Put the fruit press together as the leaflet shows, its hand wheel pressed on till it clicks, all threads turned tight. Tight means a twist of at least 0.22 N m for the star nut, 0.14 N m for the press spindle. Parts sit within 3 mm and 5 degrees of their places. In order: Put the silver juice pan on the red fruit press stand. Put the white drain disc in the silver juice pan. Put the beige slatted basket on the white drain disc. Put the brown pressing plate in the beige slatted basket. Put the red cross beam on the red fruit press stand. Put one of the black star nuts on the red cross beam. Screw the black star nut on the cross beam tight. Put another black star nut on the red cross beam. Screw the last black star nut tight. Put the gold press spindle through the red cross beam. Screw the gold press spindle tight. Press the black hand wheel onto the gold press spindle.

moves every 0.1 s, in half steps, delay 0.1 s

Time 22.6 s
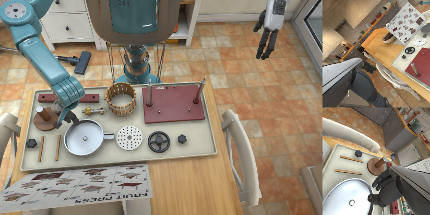C560 R431692346524596487416527547022t515528625i521565625m504565625e401627398 L587631393500600500507500600096t515512623i521394624m504394625e615618475

R469526494500502500500t500502500i500499500m500498500
R472526495498502501500t500505499i500498500
R482532495498502501500t501511496i500493498m500496499
R492540498t500501500i500501500m500499500
R498544501t499495501i500501501
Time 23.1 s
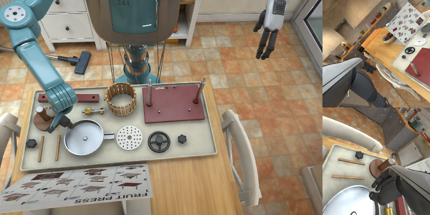C560 R425699344524596486417528549007t516539622i521560624m504562625e399630399 L587631393500600500507500600096t515512623i521394624m504394625e615618475

R500540500
R502524499
R500508500
hold
hold
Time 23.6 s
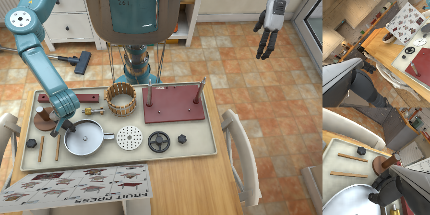C560 R425706344524596486417528548016t515531624i521562625m504562625e401634399 L587631393500600500507500600096t515512623i521394624m504394625e615618475

hold
Rt500502500i500497500m500498500
Rt500504500i500495500m500496500
Ri500495500m500495500
Rt500504500i500494500m500495500
Rt500503500i500494500m500495500
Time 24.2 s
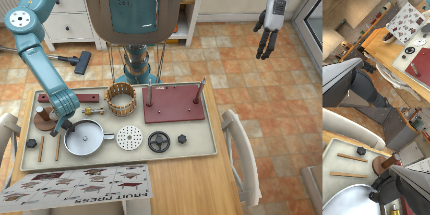C560 R425706344524596486417528548009t515535624i521558626m504558625e401634399 L587631393500600500507500600096t515512623i521394624m504394625e615618475

Rt500503500i500499499m500495500
Rt500503500i500500499m500495500
Rt500503501m500496500
Rt500504500m500500499
Rt501507498i500496499m500497499
